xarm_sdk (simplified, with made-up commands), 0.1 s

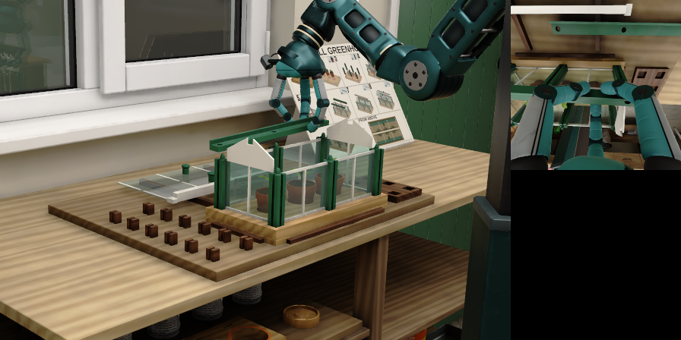R 360 360 1067, -10 -5 -99, 32 -95 1, 25, tips 0 -19 150, 15 9 149, -22 13 153. Base. Camera -1211 400 1380, 97 3 -25, 4 -100 3
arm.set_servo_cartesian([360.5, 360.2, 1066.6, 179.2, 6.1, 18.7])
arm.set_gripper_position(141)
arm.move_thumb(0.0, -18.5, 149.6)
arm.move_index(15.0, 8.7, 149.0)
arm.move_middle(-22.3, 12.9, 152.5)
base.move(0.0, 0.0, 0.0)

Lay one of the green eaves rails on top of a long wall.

arm.set_servo_cartesian([357.6, 357.1, 1060.6, 179.6, 8.1, 19.2])
arm.set_gripper_position(58)
arm.move_thumb(0.0, -14.0, 147.7)
arm.move_index(6.6, 3.3, 144.6)
arm.move_middle(-5.1, 2.8, 143.7)
base.move(-0.1, 0.0, 0.0)
